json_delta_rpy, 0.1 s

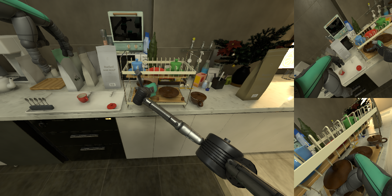R 700 10 155, 83 37 -42, 41 -91 0, 96, tips 15 -16 118, 20 105 124, 3 99 126, -13 99 122, -28 99 105. L 421 248 397, 17 0 -99, -99 0 -17, 76, tips 15 -1 125, 24 -92 125, 7 -92 125, -10 -40 66, -21 -39 60. Base. Head 0 30. Camera 140 1 468, 81 0 -59, 0 -100 0

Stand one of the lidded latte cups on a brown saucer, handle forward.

{"right": {"position": {"x": -22.7, "y": 0.3, "z": 0.9}, "grip": 0.91, "thumb": {"thumb_x": -0.1, "thumb_y": -0.9, "thumb_z": 0.2}}, "left": {"grip": 0.80}}
